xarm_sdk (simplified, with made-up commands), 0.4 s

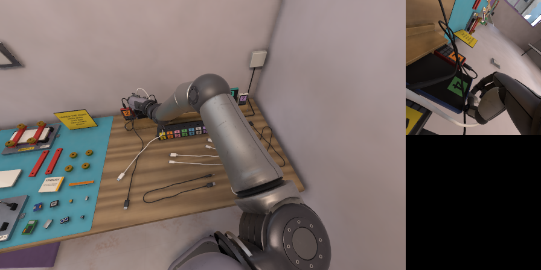R 739 -146 1017, 90 -38 -23, 42 89 18, 0, tips 13 29 90, 15 47 92, 6 38 53, -8 37 47. Base. Head -35 52. Camera 110 -45 1482, 50 -36 -79, -58 -81 0
arm.set_servo_cartesian([738.8, -146.3, 1016.9, 141.7, 73.0, 117.7])
arm.set_gripper_position(5)
arm.move_thumb(13.3, 29.3, 90.3)
arm.move_index(15.4, 47.1, 91.7)
arm.move_middle(5.5, 37.6, 52.9)
arm.move_ring(-8.3, 36.6, 46.6)
base.move(0.0, 0.0, 0.0)
head.move(-35.5, 52.1)

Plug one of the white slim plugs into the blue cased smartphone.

arm.set_servo_cartesian([738.2, -146.3, 1018.3, 143.6, 72.8, 119.5])
arm.set_gripper_position(0)
arm.move_thumb(16.3, 43.8, 82.5)
arm.move_index(18.4, 32.0, 82.8)
arm.move_middle(5.6, 37.6, 52.9)
arm.move_ring(-8.3, 36.1, 47.0)
head.move(-35.4, 52.0)
